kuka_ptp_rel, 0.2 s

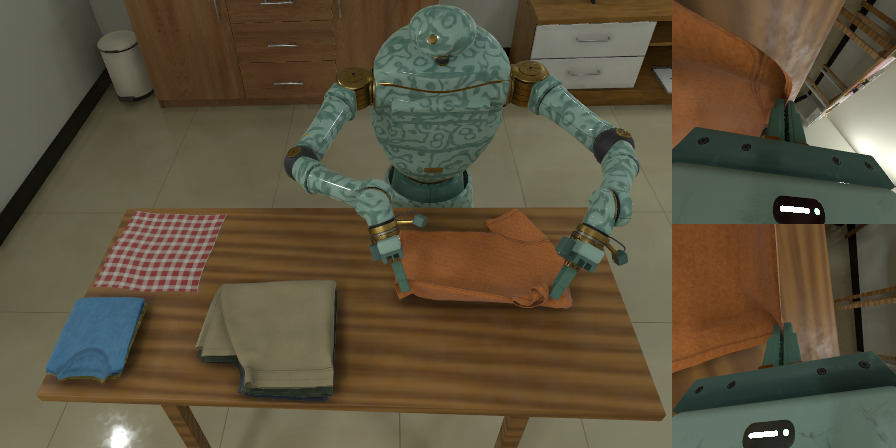R joints 99 29 -68 82 84 -76 -25, 757 -110 848, 58 33 -75, 79 0 61, 2. L joints 104 37 -70 65 -104 64 -97, 797 204 879, 55 -51 -66, 76 -1 64, 3. Torso joints 119. Base. Camera 1537 -152 1827, -70 -9 -70, -6 100 -7

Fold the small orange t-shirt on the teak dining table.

R: PTP_REL {A1 -2.16, A2 -1.86, A3 0.36, A4 -4.87, A5 -3.46, A6 5.19, A7 -5.23}
R: GRIP(0.0)
L: PTP_REL {A1 -2.14, A2 -3.99, A3 1.24, A4 -7.86, A5 2.06, A6 -3.57, A7 -6.19}
L: GRIP(0.6)
